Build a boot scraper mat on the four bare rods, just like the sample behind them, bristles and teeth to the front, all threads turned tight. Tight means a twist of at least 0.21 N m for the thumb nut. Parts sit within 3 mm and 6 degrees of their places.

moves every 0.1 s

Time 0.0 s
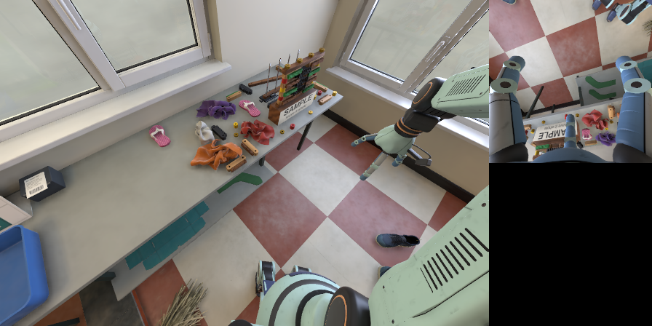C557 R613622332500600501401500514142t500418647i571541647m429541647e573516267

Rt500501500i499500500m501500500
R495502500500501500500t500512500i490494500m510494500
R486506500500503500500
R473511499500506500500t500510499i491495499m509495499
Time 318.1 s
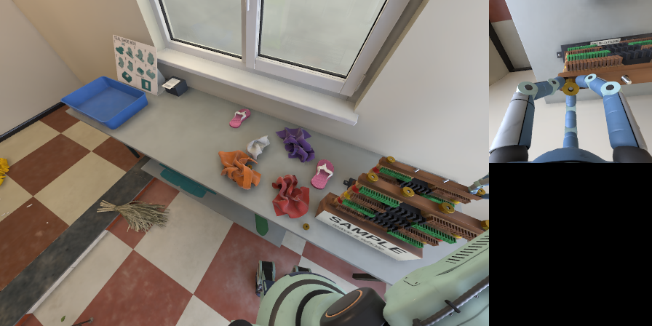C557 R700631307500600500469500595021t500482646i517508646m484510646e623552268

R500500499500560500500
R500500500500559500500
R500499500500559500500
R500500500500560500500i476492487m518484488
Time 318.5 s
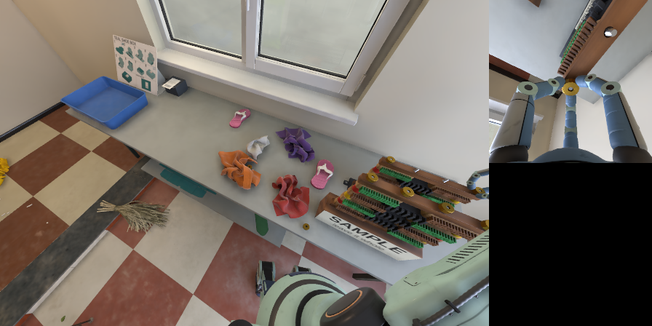C557 R699631307500600500554500584021t500482646i517508646m484510646e623552268

R500500500500560500500
R500499500500559500500
R500499499500559499500i475493486m518483487
R500499499499560499500
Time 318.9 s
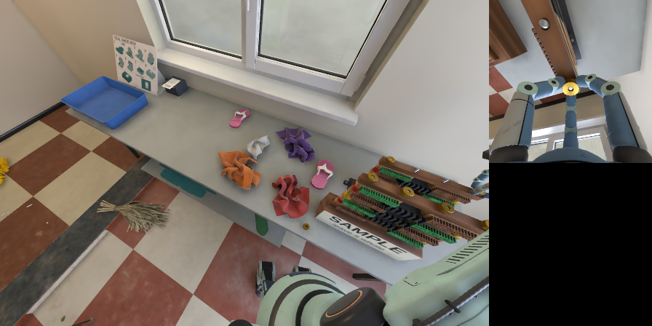C557 R699631307500600500600499510021t500482646i517508646m485510646e623552267

R500499500500559500500
R500499500500559500500i474494486m517482487
R500499499500560500500
R500499499500560500500
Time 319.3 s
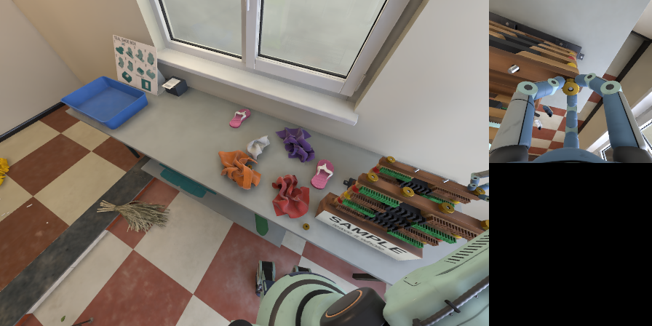C557 R699631307500600500578500437021t500481646i518506646m485512646e623552268

R500499499500560500500t501516492i472499486m515477487
R500499499500560499500t501516492i471504487m514476487
R500500499500560500500t501517492i472504487m513474487
R498500499500560500500t501517492i473506489m512471487
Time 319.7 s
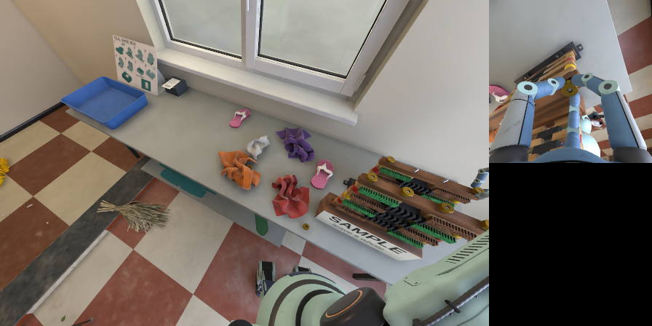C557 R700631307501600501488501401019t500481646i514504645m488516646e623552267

R496500500500560500500t501517492i477504490
R496499502500556500500t501518491i482501492m509470487
R497499504500535500500t501519490i491493494m507472488
Rt501520490i496490496
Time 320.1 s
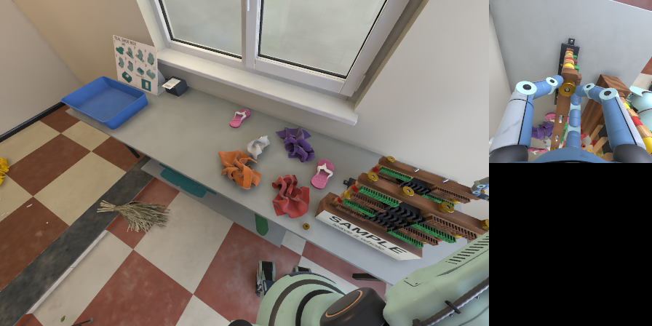C557 R700631306501600500424501435019t500478647i503515642m495514644e623551267

Rt501521490i497489496m502473491
Rt501521490i496488496
R501500504t501516493i497491497m502481494
Rt500506498i498497499m502495498
Rt500499500i500501500m499500500
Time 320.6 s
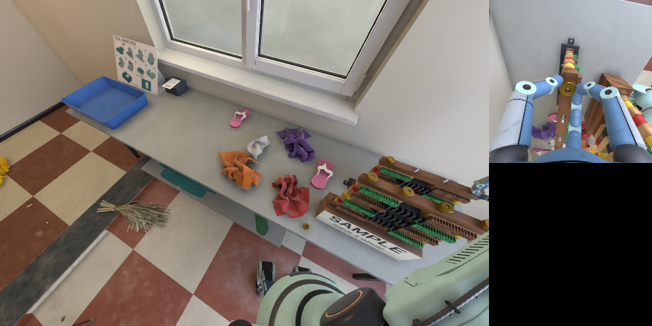C557 R700631306501600500423501436020t500478647i505515643m496516644e623551267

Rt500496500i502501500m496501500
Rt500494500i504501500m494500500
Rt500493499i513503501m485501501
Rt500497499i516504502m482501502
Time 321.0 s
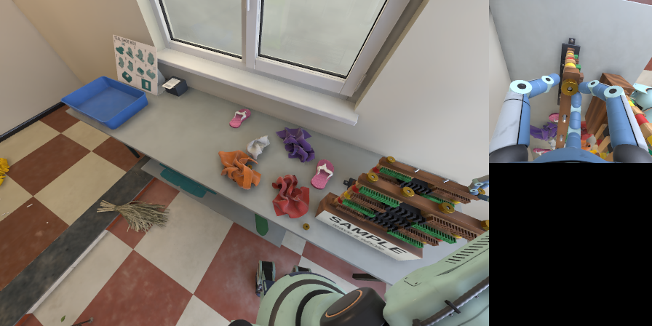C557 R700631307501600500423501436030t500472647i510517644m490518644e623552267

Ri517498502m482497502
Rt500501500i509496502m492496502
R500498500i503496501m498496501
R500496500
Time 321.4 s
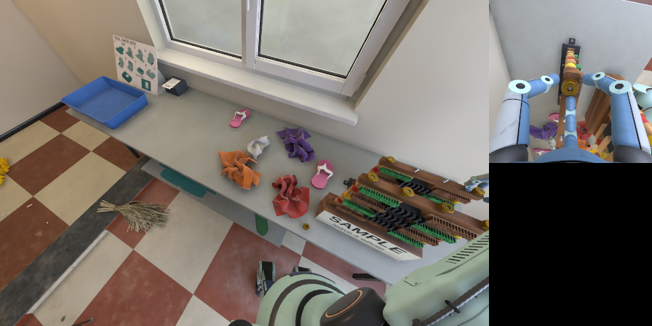C557 R700630307501600500423501436041t500472647i525515646m475515647e623552268

Ri499499500
hold
hold
R500493500
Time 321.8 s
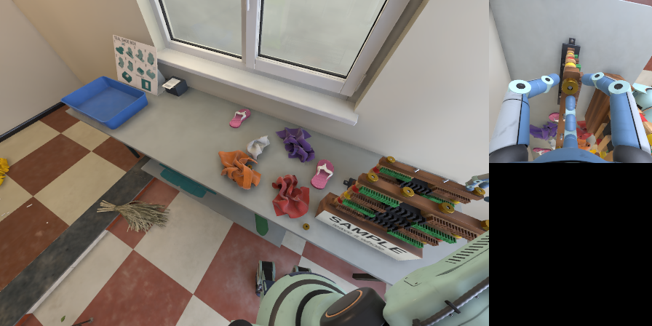C557 R700630307501600500423501436040t500472647i524514646m475514647e623551267

R497484501t500506500i496497500m505497500
R484469503500496500500t500503500i499499500m502499500
R468459507500490500500t500507498i491495497m509495497
R453466510499480500500t500505500i496498500m504498500
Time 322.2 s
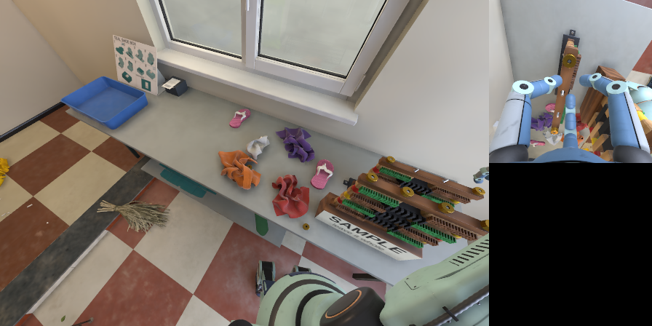C557 R690616309501600501431501428028t500478646i519511645m481511645e616542267

R445479511499471501500
R444488511500466501500t500503501i499499502m502499501
R446492512500463501500t500503501i497498501m503498501
R449496512500461501500t500502500i496498500m503498500
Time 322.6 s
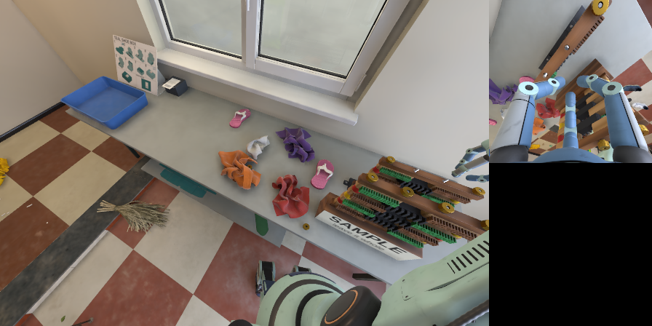C557 R669611313501600500469501405023t500482647i518510647m483510647e598526265

R452500512500460501500t500507497i492495496m508495496
R455503512499460501500t500501500i499499500m501499500
R457505512499460501500
R458507512500459501500
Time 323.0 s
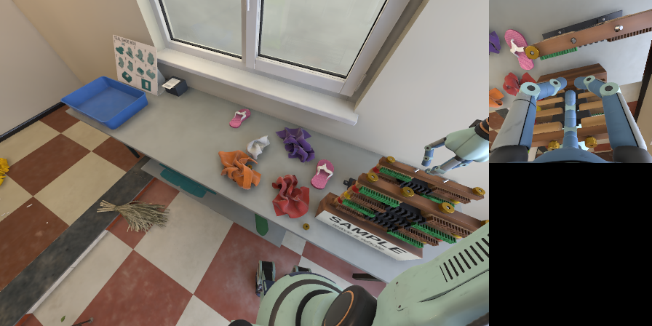C557 R646613319501600500537499407016t500484647i514508646m486508646e586519264

R459508512500459501500
R461508512500459501500t500499500
R462507512500458501500
R462507511500458501500
